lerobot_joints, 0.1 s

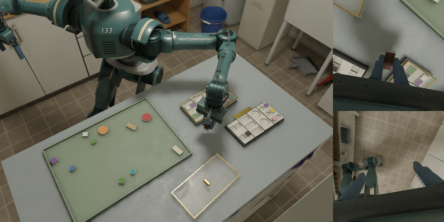R joints 50 82 -23 125 -77 115 -137, 310 -367 170, 0 0 -100, 0 -100 0, 110. L joints 90 123 -87 113 91 -93 -17, 191 570 69, 0 0 -100, -12 -99 1, 21. Torso joints 338. Base. Camera 812 702 958, -54 -28 -79, -47 88 0
{"right_j1.pos": 50.2, "right_j2.pos": 82.4, "right_j3.pos": -22.7, "right_j4.pos": 125.2, "right_j5.pos": -77.3, "right_j6.pos": 115.3, "right_j7.pos": -137.3, "right_grip.pos": 100, "left_j1.pos": 90.4, "left_j2.pos": 122.6, "left_j3.pos": -87.4, "left_j4.pos": 112.9, "left_j5.pos": 91.2, "left_j6.pos": -92.9, "left_j7.pos": -16.7, "left_grip.pos": 19, "t1.pos": 337.7, "forward.pos": 0.0, "left.pos": 0.0, "turn_left.pos": 0.0}

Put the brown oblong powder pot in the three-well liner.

{"right_j1.pos": 50.2, "right_j2.pos": 82.3, "right_j3.pos": -22.7, "right_j4.pos": 125.2, "right_j5.pos": -77.4, "right_j6.pos": 115.4, "right_j7.pos": -137.2, "right_grip.pos": 100, "left_j1.pos": 90.4, "left_j2.pos": 126.0, "left_j3.pos": -87.6, "left_j4.pos": 103.5, "left_j5.pos": 90.6, "left_j6.pos": -93.0, "left_j7.pos": -37.0, "left_grip.pos": 12, "t1.pos": 337.6, "forward.pos": -0.1, "left.pos": 0.0, "turn_left.pos": 0.0}
